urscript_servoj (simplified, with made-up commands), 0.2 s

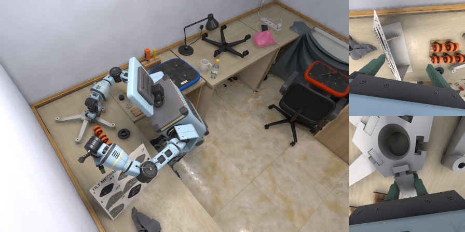R joints 114 51 -92 95 -95 82 91, 544 -302 781, -1 1 -100, -73 -68 0, 34. L joints 138 34 -76 76 98 -115 45, 571 239 1081, 0 0 -100, 0 -100 0, 110. Torso joints 334. Base. Camera 483 898 2333, -28 -53 -80, -92 38 7
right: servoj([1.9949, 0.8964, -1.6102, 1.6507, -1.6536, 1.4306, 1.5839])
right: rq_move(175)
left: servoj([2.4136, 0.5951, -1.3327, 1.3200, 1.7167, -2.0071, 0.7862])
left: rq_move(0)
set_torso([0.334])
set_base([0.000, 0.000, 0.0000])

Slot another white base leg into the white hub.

right: servoj([1.9872, 0.8948, -1.6112, 1.6460, -1.6562, 1.4234, 1.5819])
right: rq_move(198)
